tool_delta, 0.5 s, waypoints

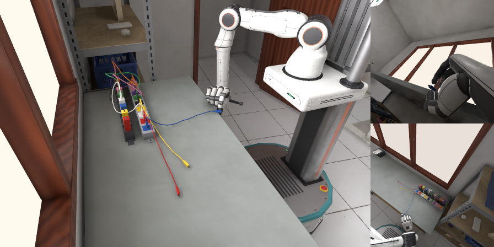R 151 648 936, -29 22 -93, -1 -97 -23, 10, tips 24 44 155, 25 89 157, 9 61 105, -14 57 94, -30 55 84. Base. Camera 651, 0 61 80, 100 0 0

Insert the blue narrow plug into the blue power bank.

R503500504500500500495t500504500i500496500m500501500r500500500l500501499 B500500500
